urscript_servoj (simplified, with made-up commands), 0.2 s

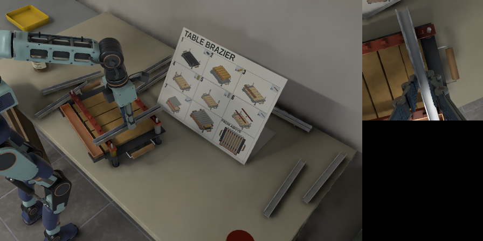R joints 103 56 66 84 -50 69 -21, 290 -514 136, 8 -2 -100, -19 -98 0, 21. Torso joints 416. Base. Camera -168 -1172 963, 51 47 -72, 68 -73 1
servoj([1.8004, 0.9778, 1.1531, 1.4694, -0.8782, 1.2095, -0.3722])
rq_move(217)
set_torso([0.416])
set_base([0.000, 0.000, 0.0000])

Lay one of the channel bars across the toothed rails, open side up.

servoj([1.7996, 0.9811, 1.1478, 1.4738, -0.8810, 1.2007, -0.3706])
rq_move(236)
